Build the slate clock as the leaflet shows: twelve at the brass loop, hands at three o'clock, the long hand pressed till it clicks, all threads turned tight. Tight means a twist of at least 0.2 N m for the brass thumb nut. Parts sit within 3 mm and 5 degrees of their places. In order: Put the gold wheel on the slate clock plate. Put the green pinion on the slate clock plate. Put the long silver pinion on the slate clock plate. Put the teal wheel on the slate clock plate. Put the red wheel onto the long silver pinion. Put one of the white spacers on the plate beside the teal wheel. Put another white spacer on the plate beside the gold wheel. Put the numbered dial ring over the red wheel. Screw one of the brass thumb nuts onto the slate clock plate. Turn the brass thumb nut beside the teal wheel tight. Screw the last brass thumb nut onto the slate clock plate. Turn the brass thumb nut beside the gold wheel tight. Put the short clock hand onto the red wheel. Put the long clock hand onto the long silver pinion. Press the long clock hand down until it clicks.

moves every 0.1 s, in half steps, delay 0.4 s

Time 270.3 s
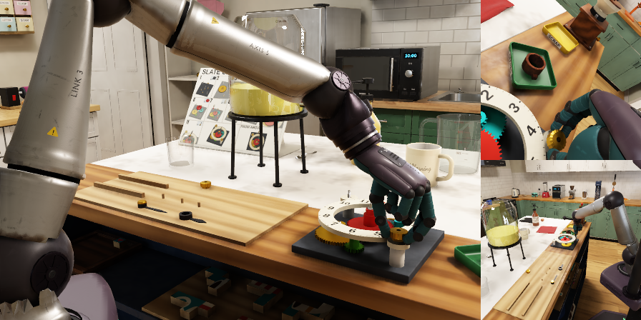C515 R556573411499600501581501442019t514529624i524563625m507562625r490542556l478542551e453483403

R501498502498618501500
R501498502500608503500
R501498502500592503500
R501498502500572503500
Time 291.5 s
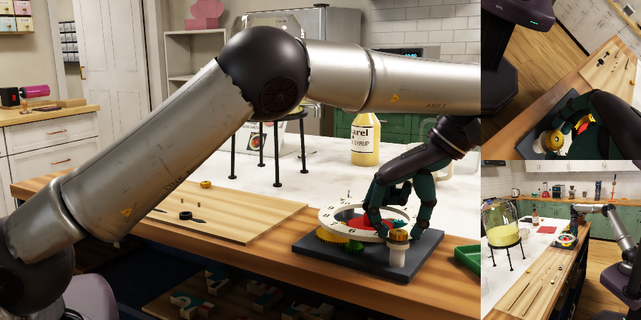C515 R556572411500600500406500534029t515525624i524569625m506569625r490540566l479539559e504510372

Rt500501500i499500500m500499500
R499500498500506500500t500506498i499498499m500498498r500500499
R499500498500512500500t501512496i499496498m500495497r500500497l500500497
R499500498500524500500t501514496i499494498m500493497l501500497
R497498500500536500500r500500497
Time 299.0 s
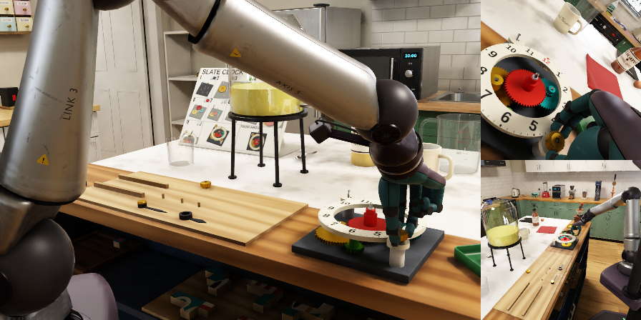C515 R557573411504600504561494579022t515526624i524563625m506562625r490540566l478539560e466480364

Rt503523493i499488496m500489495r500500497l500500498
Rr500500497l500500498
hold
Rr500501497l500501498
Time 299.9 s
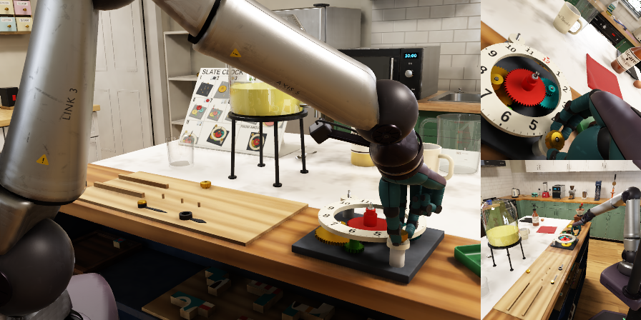C515 R557573411504600504561495579018t514529624i524562625m506560625r490541558l479540554e466480364

Rt504529489i497485495m499487494r499501499
Rt504533487i497483494m499485493
hold
R497498500500508500500m500486493r500501500
R497498500500520500500t505533486
R496498501500530500500
R497498502500536500500
R498500501500538500500
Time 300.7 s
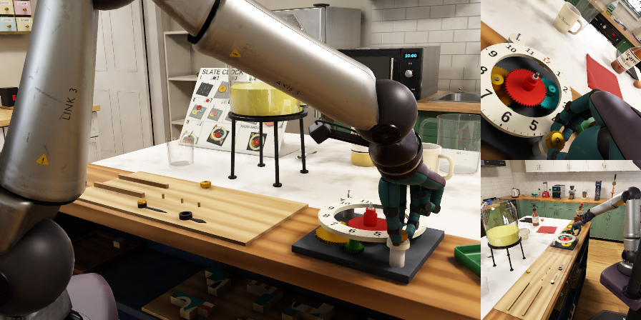C515 R557573411504600504561495579017t514529624i524562625m505558624r490543556l478542551e466480365

R498500501500540500500
R497500500500534500500
Rt511532487
R499498498
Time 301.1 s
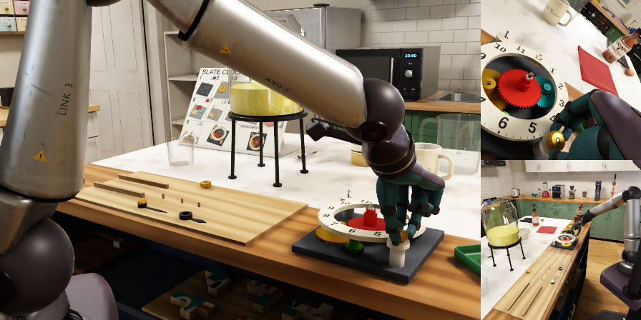C515 R556573411504600503572495569016t511529624i524561625m505559625r490543556l478542551e463479367

Rt514532487
hold
Rt515532486
R499500498500504500500
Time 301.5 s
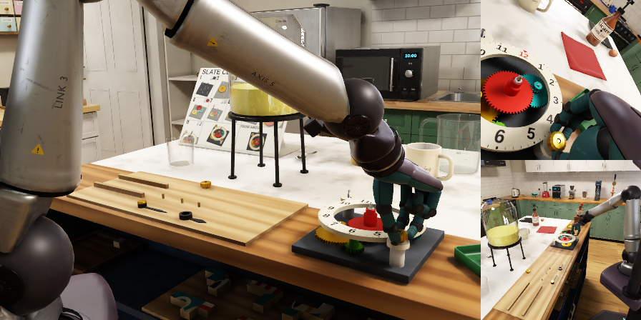C515 R556573411504600503584495554015t507530623i524560625m505560625r490543556l478542551e460478371

R499500498500518500500
R499500498500532500500
R499500498500542500500t516532486i496485493
R499498498500544500500
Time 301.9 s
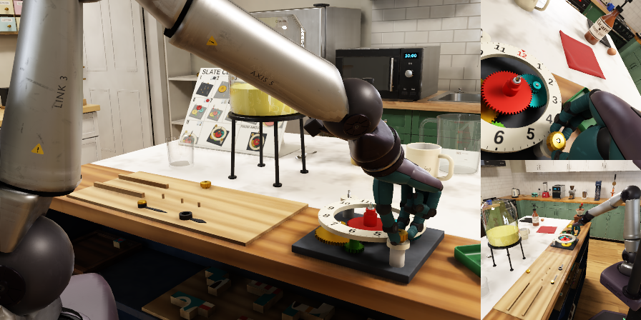C515 R556573411504600503584495554016t508530623i524560625m505560625r490543556l478542551e460478372

R499498498499532498500
hold
hold
R499498498502504499500
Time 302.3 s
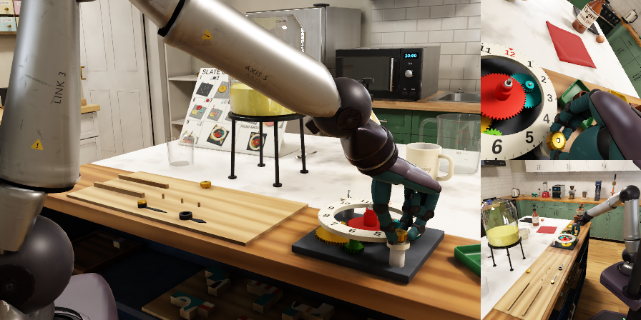C515 R556573411504600502592495538016t510529623i523561625m505560625r490543556l478542551e457477376

hold
Rt516533486
hold
R499498498500510500500
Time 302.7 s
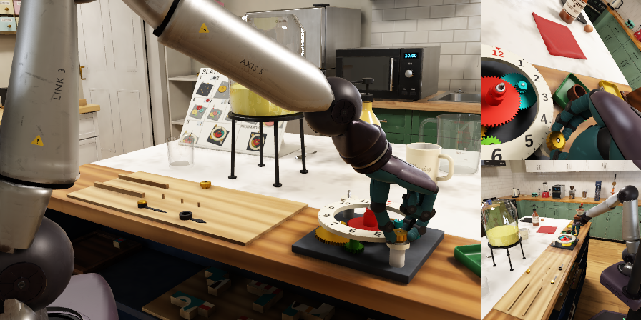C515 R556573411505600501596495529016t510529623i523561625m505560625r490543556l478542551e455477380

R499500498500522500500
R498498501500526500500
R498498501500520500500
hold
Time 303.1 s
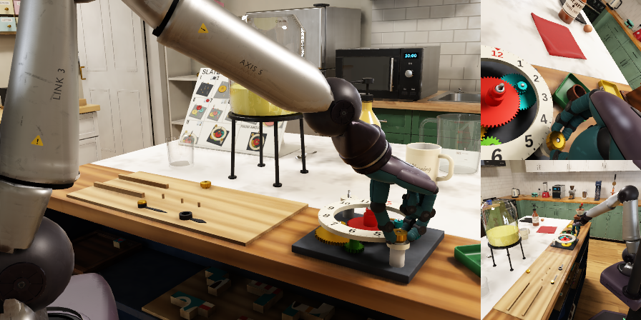C515 R556573411505600502596495528017t510529623i523562625m505560625r490543556l478542551e455477380

hold
hold
hold
Rt507518495i499492498m500492497
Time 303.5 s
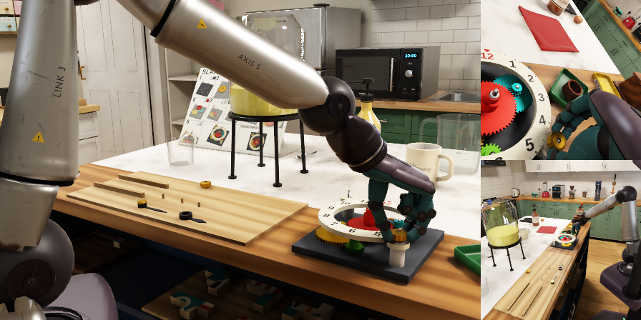C515 R556573411505600501598495517017t514529624i522561624m505560625r490543556l478542551e454477384

R500494497t499500500i500499500m500499500
R499484496t500498500i500502500m500502500
R498470497t500497500i500504500m500504500
R496450501500500500500t501492499i500511500m500512499r500499502l500499501
R490436510500494500500t501492500i500512501m501512500r500500504l501497503
R471440535500480500500t501495500i501507500m501508500r500499504l500499504
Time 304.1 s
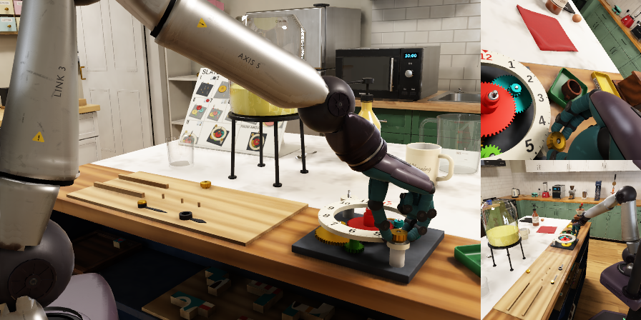C515 R556573411505600501599495516020t513526624i523562625m505561626r490543556l478542551e453477385

R451452565500464500500t501499500i501502500r500497504l501499503
R431472589500454500500t500501500r500497504l500501504
R423484602498446501500r500499504l501499504
R418492608500444503500r500501503l501499504
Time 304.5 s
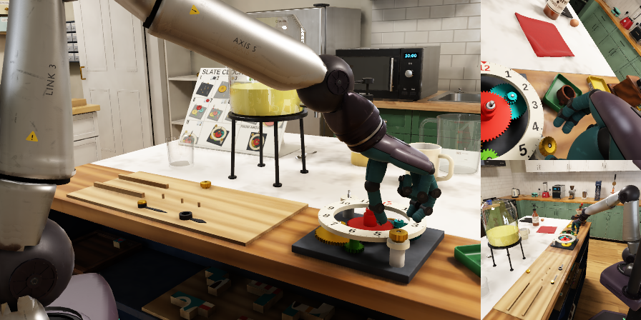C515 R556565412505600501598495518039t514519624i523573625m505573625r490543559l478540553e450476383

R416496609500442503500r500500502
R416498609501442502500r500500502
R416498609501442502500
R418498608501442502500
